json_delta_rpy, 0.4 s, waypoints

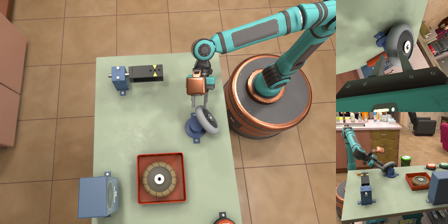R 553 427 1069, -12 82 -56, -97 3 25, 38. Camera 633 750 1996, 4 -28 -96, -99 -17 0

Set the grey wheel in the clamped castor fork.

{"arm": {"position": {"x": -1.1, "y": 6.6, "z": -3.8}, "rotation": {"roll": 0.0, "pitch": 0.0, "yaw": -0.1}}}
